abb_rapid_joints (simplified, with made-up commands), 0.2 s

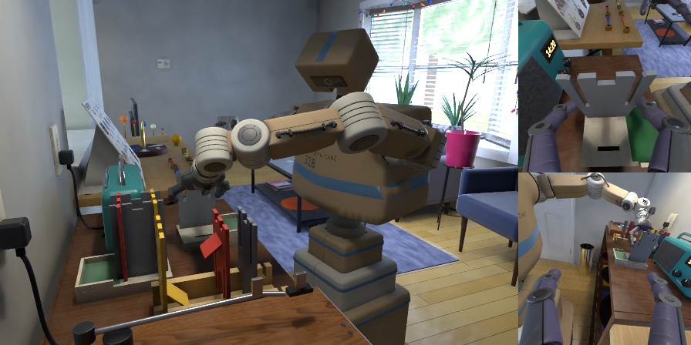R joints 5 68 18 140 -43 29 161, 315 -177 125, 22 95 -22, 97 -19 17, 126, tips 0 -74 146, 0 74 147. L joints 117 15 -132 54 7 67 -174, 538 44 101, -12 -78 -61, -99 16 0, 85, tips 0 54 146, 0 -47 147. Torso joints 297. Base. Camera 826 830 372, -49 -83 -25, -86 51 0
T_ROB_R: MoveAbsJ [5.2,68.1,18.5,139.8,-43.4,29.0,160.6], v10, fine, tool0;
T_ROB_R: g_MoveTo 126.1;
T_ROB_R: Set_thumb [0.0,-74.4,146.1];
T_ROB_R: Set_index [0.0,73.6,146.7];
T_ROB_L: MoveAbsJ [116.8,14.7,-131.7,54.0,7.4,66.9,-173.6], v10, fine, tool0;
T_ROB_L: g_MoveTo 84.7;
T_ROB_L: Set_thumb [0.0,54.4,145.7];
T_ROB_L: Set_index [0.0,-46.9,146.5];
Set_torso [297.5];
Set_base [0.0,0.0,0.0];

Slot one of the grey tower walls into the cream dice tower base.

T_ROB_R: MoveAbsJ [5.3,68.1,18.5,139.8,-43.4,29.0,160.6], v10, fine, tool0;
T_ROB_L: MoveAbsJ [116.8,14.6,-131.8,53.9,7.3,67.0,-173.5], v10, fine, tool0;
T_ROB_L: g_MoveTo 88.5;
T_ROB_L: Set_thumb [0.0,57.5,145.7];
T_ROB_L: Set_index [0.0,-49.5,146.5];
Set_base [0.0,-0.2,0.0];
